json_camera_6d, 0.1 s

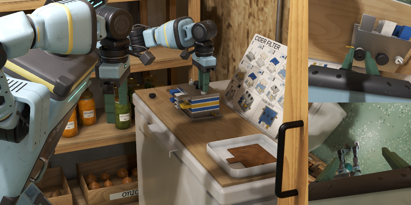R -87 15 1229, 3 93 35, -17 35 -92, 110. L 181 -58 1876, 2 94 35, -31 -33 89, 28. Base. Camera 748, -3 -93 -35
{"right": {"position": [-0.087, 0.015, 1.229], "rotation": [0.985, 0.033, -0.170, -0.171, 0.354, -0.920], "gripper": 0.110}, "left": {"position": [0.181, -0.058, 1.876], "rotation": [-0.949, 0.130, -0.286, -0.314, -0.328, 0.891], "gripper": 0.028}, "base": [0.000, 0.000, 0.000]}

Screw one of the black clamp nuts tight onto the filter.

{"right": {"position": [-0.087, 0.014, 1.229], "rotation": [0.985, 0.033, -0.170, -0.171, 0.354, -0.920], "gripper": 0.110}, "left": {"position": [0.181, -0.059, 1.878], "rotation": [-0.982, -0.046, 0.181, 0.186, -0.353, 0.917], "gripper": 0.000}, "base": [0.000, 0.000, 0.000]}
